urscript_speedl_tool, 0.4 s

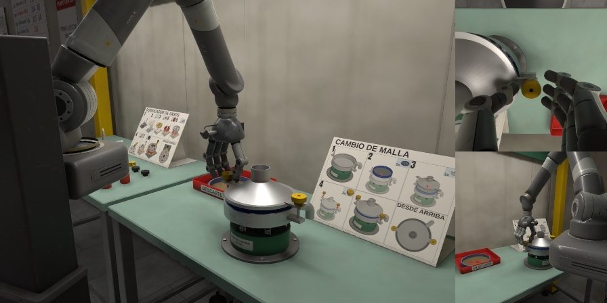R -4 348 1075, 0 100 0, -65 0 76, 48, tips 0 -36 176, 30 34 178, 0 34 178, -30 34 178. Base. Camera 542, 0 25 97, 100 2 0

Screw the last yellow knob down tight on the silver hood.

speedl(in_tool([0.000, 0.001, -0.001, 0.00, 0.01, -2.07]), a=5)
rq_move(191)
set_thumb([0.000, 0.012, 0.000])
set_index([0.000, -0.010, 0.000])
set_middle([0.000, -0.013, 0.000])
set_ring([0.000, -0.009, -0.001])
set_base([0.000, 0.000, 0.000])
